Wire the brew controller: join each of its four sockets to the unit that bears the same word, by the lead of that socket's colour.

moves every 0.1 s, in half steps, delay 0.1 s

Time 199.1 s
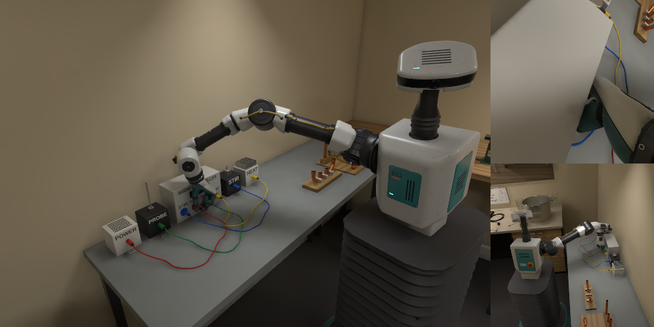C524 R448655502473595482571532563007t515535624i524558626m506555625r490540564l479539558e513566507

R504494501r500500497
Rt502515495r500500497l501501498
R506492502r500500497l500500498
hold
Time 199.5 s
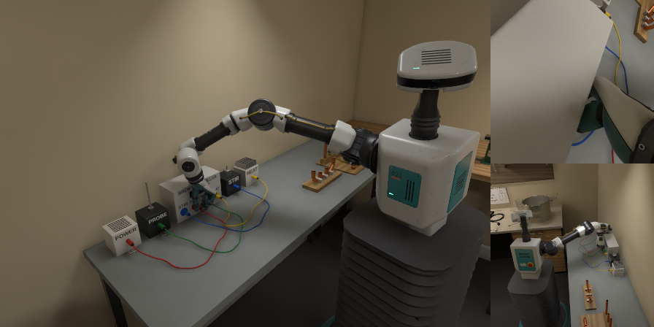C524 R448655502473595482571532563006t515536624i523558625m507555625r490540560l479540555e513566507

R506492502r500501497l500500498
hold
hold
R502490509t503522491i499489496m499490495r499501499l500501499
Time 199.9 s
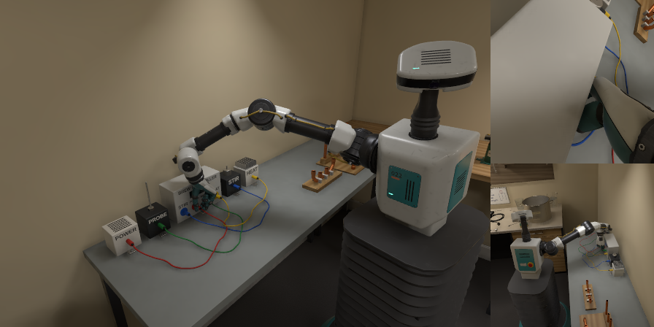C524 R448655502473595482571532563006t515535624i523558625m507555625r490541557l479540552e513566507

R498490514t503524490i498488495m499488494
R493490519t503525490r500501499l500501499
R488488521r500501499l500501499
R486488521
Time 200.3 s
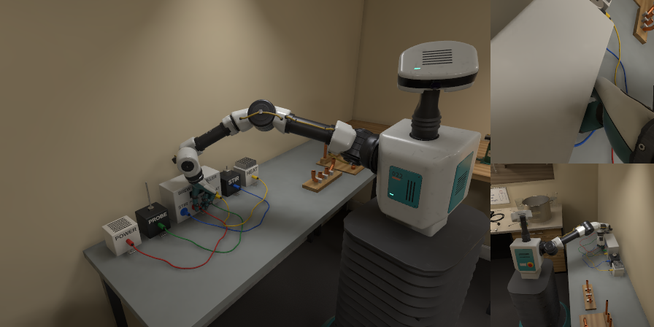C524 R448655502475595482571531563006t513535624i523557625m507554625r490542557l478541552e513567507

R485488523501500504500r500501499
hold
R488488519
R494488513
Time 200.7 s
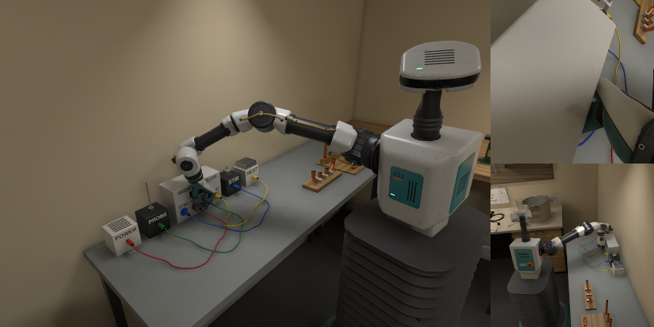C524 R447655503475595481571531563006t512535624i522557625m507555625r490543556l478542551e512568506

R503488505
R508488500
R511488499
R511488499
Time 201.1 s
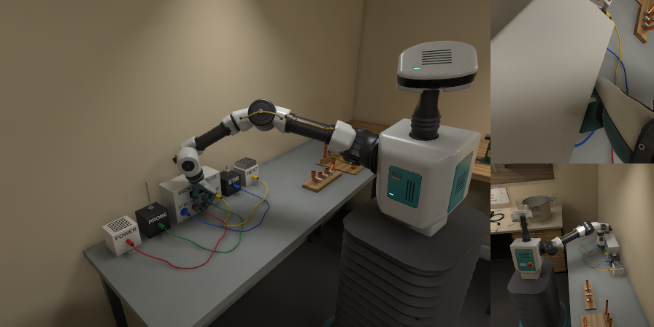C524 R448655502474595481571532562006t514535624i523557625m507554625r490543556l478542551e513567508

hold
hold
R510486503t502520493i499492497m498492496
Rt500507498i500497499m499497499
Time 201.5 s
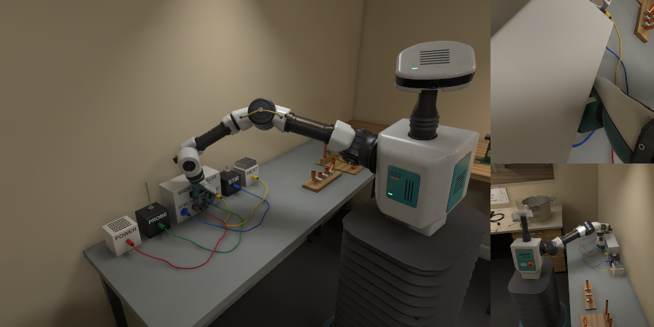C524 R448655502473595482571532563006t515534624i523557625m508554625r490543556l478542551e513566508

R510484503t500499500i500501500m500501500
R512480501t500497500i500503500m501503500
R516466496504498501500t500497499i500505500m501505499
R522454490507496504500t500486499i500517500m500520499r500500503l500498504
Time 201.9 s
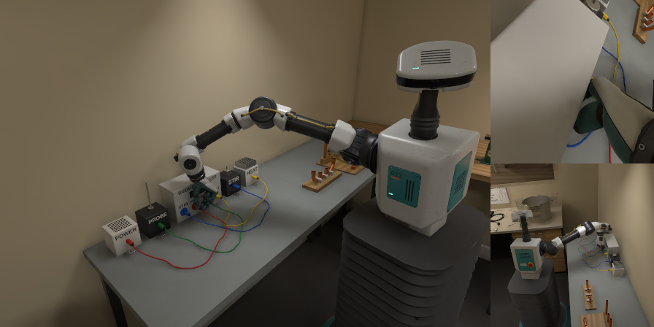C524 R449653503473595482571532563012t514531625i523559625m508556625r490543556l478542551e514565509

R529434473519488507500t500484500i500517501m499521500r500499503l500499503
R538420457526480512500t500488500r500498507l501498506
R548418441530472513500m499506500r500499503l501500503
R558430436530464511500t501499500l500500503
